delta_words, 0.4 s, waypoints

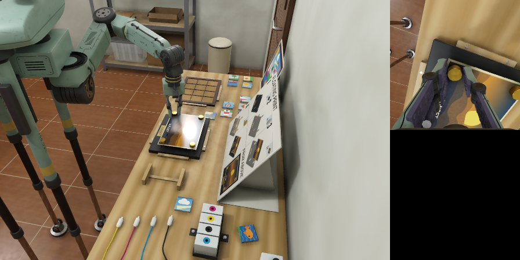R -80 699 1008, 0 100 0, 99 0 15, 24. Base. Camera 757, 1 62 78, 100 -1 0

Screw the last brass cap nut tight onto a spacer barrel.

R near 1 cw 35 close 11 B499500500
